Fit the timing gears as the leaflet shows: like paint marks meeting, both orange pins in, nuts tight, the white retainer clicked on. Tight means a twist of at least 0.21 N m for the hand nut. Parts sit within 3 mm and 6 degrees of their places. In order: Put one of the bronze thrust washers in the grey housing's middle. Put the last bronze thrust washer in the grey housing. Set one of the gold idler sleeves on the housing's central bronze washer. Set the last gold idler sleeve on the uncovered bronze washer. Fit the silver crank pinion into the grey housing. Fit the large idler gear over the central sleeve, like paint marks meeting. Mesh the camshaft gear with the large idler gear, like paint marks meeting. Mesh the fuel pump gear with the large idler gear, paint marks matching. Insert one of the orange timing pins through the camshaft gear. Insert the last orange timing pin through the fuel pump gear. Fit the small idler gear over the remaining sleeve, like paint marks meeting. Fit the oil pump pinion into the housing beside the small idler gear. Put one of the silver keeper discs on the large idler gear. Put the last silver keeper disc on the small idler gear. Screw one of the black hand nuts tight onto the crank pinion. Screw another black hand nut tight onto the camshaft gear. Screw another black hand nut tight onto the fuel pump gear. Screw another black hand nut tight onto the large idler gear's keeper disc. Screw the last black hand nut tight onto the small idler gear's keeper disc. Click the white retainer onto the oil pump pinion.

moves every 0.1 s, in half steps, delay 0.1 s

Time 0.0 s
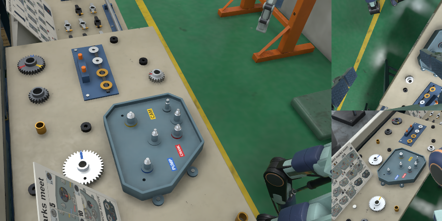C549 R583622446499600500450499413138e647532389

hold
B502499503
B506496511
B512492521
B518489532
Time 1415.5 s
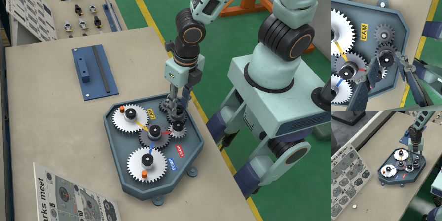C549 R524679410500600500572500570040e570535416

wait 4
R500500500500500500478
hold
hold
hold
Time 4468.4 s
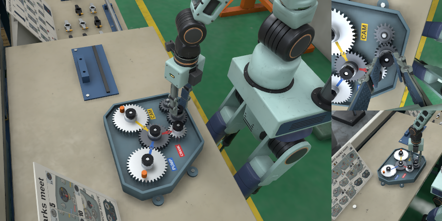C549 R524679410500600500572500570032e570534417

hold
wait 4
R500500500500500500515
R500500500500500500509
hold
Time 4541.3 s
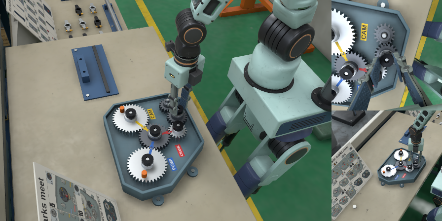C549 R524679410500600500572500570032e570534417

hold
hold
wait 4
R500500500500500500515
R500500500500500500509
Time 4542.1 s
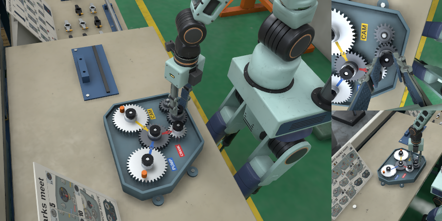C549 R524679410500600500572500570031e570534417

hold
hold
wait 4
R500500500500500500478
hold
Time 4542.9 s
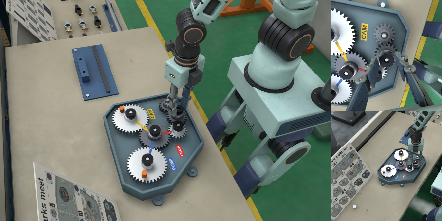C549 R524679410500600500572500570041e570534417

hold
hold
hold
hold
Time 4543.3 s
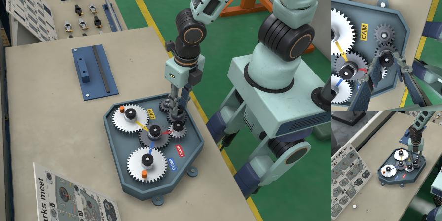C549 R524679410500600500572500570032e570534417

hold
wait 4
R500500500500500500515
R500500500500500500509
hold
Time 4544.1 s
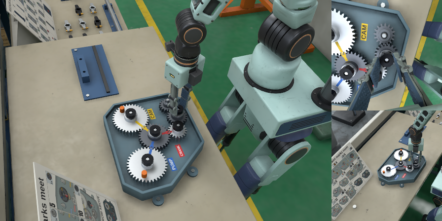C549 R524679410500600500572500570036e570534417

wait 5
R500500500500500500478
hold
hold
hold
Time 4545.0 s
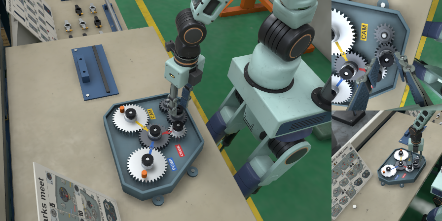C549 R524679410500600500572500570034e570534417

hold
hold
hold
hold
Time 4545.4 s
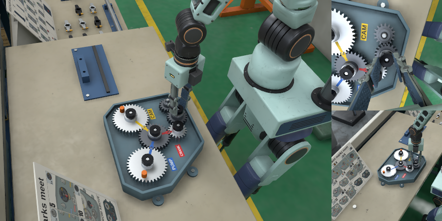C549 R524679410500600500572500570031e570534417

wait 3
R500500500500500500515
R500500500500500500509
hold
hold
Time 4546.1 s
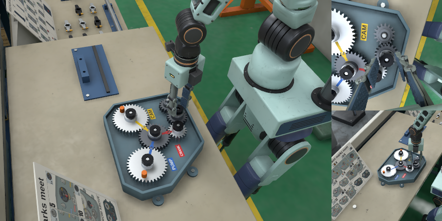C549 R524679410500600500572500570040e570534417

hold
hold
hold
hold
R500500500500500500478
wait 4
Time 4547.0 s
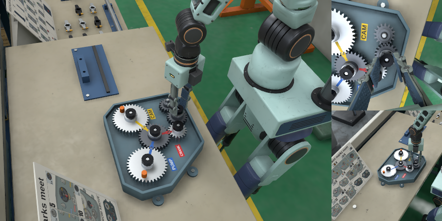C549 R524679410500600500572500570032e570534417

hold
hold
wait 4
R500500500500500500514
R500500500500500500509
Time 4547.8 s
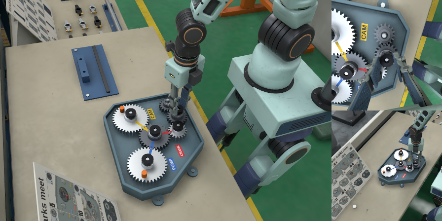C549 R524679410500600500572500570031e570534417

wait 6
R500500500500500500478
hold
hold
hold
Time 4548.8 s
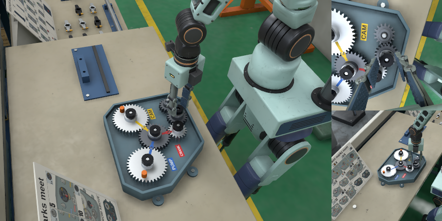C549 R524679410500600500572500570041e570534417

hold
hold
hold
hold
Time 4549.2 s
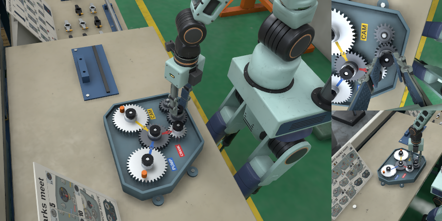C549 R524679410500600500572500570032e570534417

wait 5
R500500500500500500515
R500500500500500500509
hold
hold
hold
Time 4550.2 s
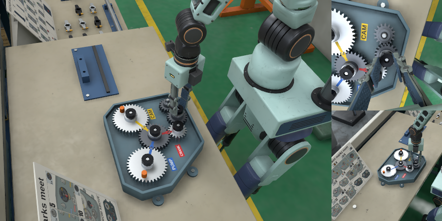C549 R524679410500600500572500570032e570534417

hold
hold
hold
hold
hold
R500500500500500500478
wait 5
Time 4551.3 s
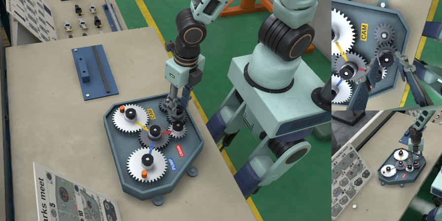C549 R524679410500600500572500570041e570534417

hold
hold
hold
hold
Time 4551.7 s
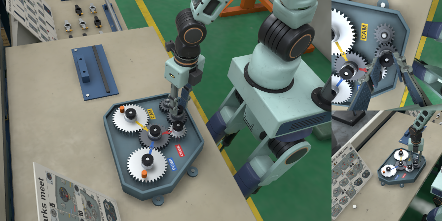C549 R524679410500600500572500570032e570534417

hold
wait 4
R500500500500500500514
R500500500500500500509
hold
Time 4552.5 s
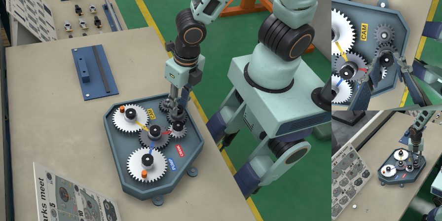C549 R524679410500600500572500570036e570534417

hold
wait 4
R500500500500500500478
hold
hold
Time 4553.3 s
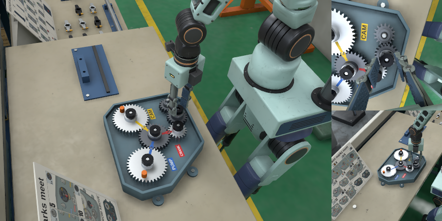C549 R524679410500600500572500570034e570534417

hold
hold
hold
hold
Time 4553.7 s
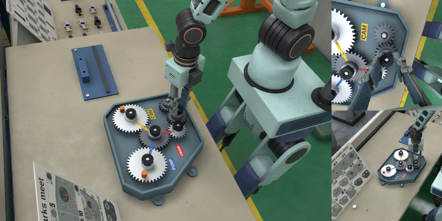C549 R524679410500600500572500570031e570534417

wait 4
R500500500500500500514
R500500500500500500509
hold
hold
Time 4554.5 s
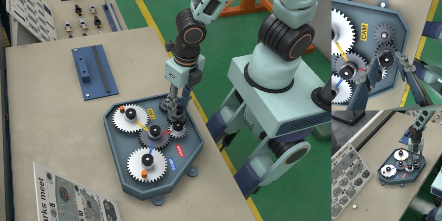C549 R524679410500600500572500570041e570534417

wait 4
R500500500500500500478
hold
hold
hold
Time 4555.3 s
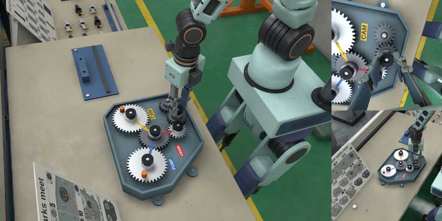C549 R524679410500600500572500570032e570534417

hold
hold
hold
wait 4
R500500500500500500514
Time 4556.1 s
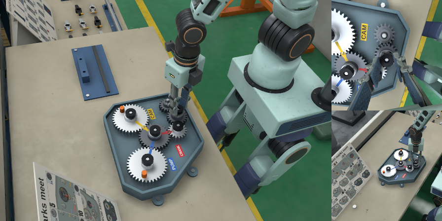C549 R524679410500600500572500570031e570534417

R500500500500500500509
hold
hold
hold
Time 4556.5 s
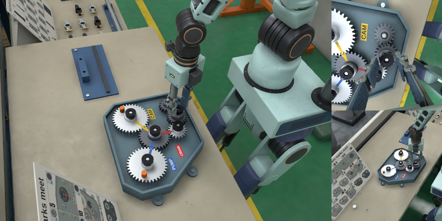C549 R524679410500600500572500570041e570534417

hold
hold
hold
R500500500500500500478
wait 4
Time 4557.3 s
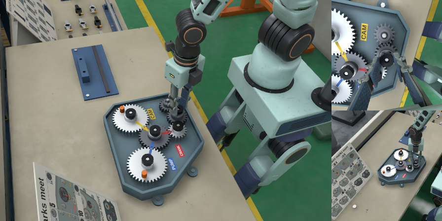C549 R524679410500600500572500570032e570534417

hold
hold
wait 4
R500500500500500500515
R500500500500500500509
